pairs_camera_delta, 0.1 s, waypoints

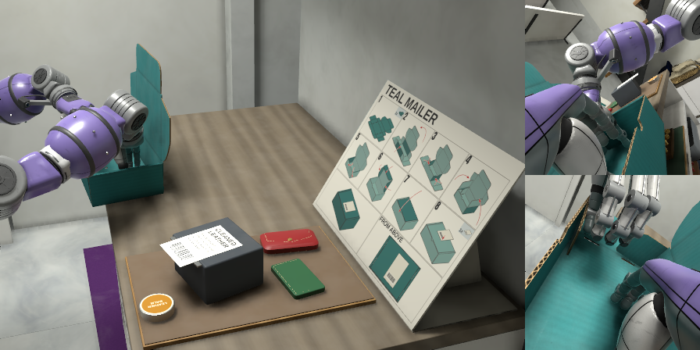R -309 5 1390, 0 89 45, -23 -44 87, 80, tips 15 -1 125, 21 94 125, 4 94 125, -13 95 122. L -404 -65 1410, 36 93 -1, -54 22 81, 43, tips 14 -18 124, 21 -76 126, 4 -75 125, -12 -76 121. Base. Camera 633, 0 -90 -44

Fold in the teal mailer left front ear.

R: position x=+0 y=+9 z=+3 rotation rx=-0.7 ry=-0.4 rz=+0.6 grip=-1 thumb thumb_x=-2 thumb_y=+2 thumb_z=-1 index index_x=+0 index_y=+0 index_z=+0 middle middle_x=-1 middle_y=+5 middle_z=+1 ring ring_x=+0 ring_y=+0 ring_z=+0 | L: position x=+12 y=-8 z=+16 rotation rx=+0.7 ry=+0.1 rz=+0.9 grip=-1 thumb thumb_x=+1 thumb_y=-1 thumb_z=+1 index index_x=+0 index_y=+0 index_z=+0 middle middle_x=+0 middle_y=+0 middle_z=+0 ring ring_x=+0 ring_y=+1 ring_z=+0 | base forward=+0 left=+0 turn_left=+0.0
